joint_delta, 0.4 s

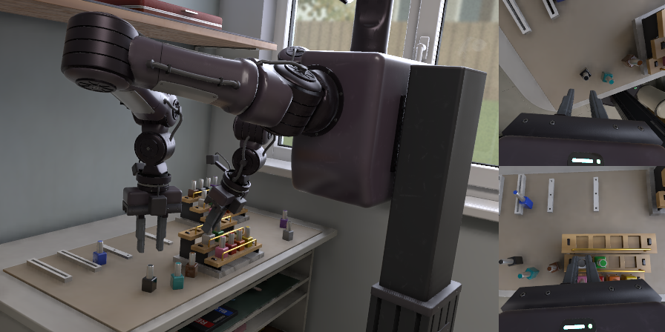R joints 106 -4 -117 113 -63 -22 12, 391 66 107, 44 10 -89, 22 -97 0, 13. L joints 118 69 -131 130 -72 -2 -53, 346 279 117, 0 0 -100, -35 -94 0, 29. Torso joints 745. Base. Camera -401 857 470, 64 -75 -18, -74 -66 9

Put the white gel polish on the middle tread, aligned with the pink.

R498500498499501500499510 B500500500
